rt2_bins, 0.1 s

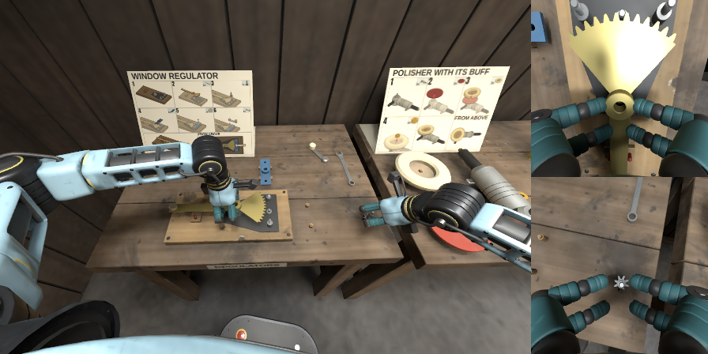R 468 -244 857, 43 20 -88, 41 -91 0, 23, tips 19 -19 109, 19 20 109, -19 20 109, -19 -20 109. L 414 163 851, 5 -6 -100, -98 -20 -4, 24, tips 19 20 108, 19 -20 109, -19 -15 108, -19 16 108. Base. Camera 129 12 1369, 62 11 -77, 17 -99 0

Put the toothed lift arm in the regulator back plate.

0 128 128 128 128 128 128 203 128 128 128 128 128 128 128 128 128 128 128 128 128 128 126 128 128 128 233 128 128 128 128 128 128 128 128 128 128 128 128 128 128 128
